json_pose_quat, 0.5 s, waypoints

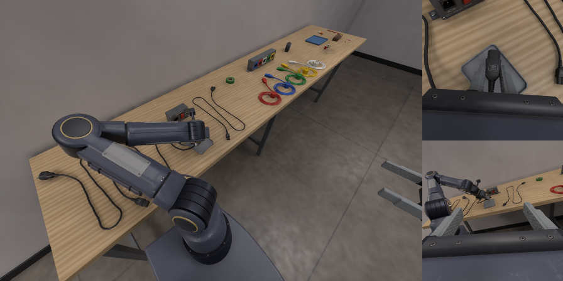R 463 -58 284, -17 98 -7, 97 16 -19, 110. L 259 510 55, 30 53 -79, 87 -49 0, 24. Camera 16 62 648, 37 50 -78, 80 -60 0
{"right": {"position": [0.463, -0.058, 0.284], "rotation": [0.563, -0.523, -0.511, -0.385], "gripper": 0.110}, "left": {"position": [0.259, 0.510, 0.055], "rotation": [0.164, -0.819, -0.476, -0.277], "gripper": 0.024}}

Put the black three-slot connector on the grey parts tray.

{"right": {"rotation": [0.562, -0.523, -0.511, -0.386]}, "left": {"position": [0.260, 0.506, 0.022], "rotation": [0.153, -0.828, -0.463, -0.277], "gripper": 0.000}}
